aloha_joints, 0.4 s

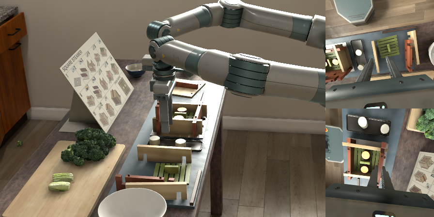R joints 103 7 -100 62 -75 88 -36, 721 -1 121, 1 0 -100, 100 0 1, 12. L joints 118 42 -113 91 111 -86 45, 643 288 165, 0 -1 -100, 0 100 -1, 46. Torso joints 625. Base. Camera 303 1793 976, 20 -88 -44, -98 -20 -5
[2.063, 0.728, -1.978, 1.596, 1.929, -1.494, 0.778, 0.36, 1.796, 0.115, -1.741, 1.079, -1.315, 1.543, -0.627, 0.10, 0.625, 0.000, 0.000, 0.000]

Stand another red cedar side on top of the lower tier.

[2.063, 0.728, -1.978, 1.595, 1.929, -1.495, 0.778, 0.36, 1.793, 0.116, -1.742, 1.077, -1.315, 1.543, -0.629, 0.00, 0.625, 0.000, 0.000, -0.001]
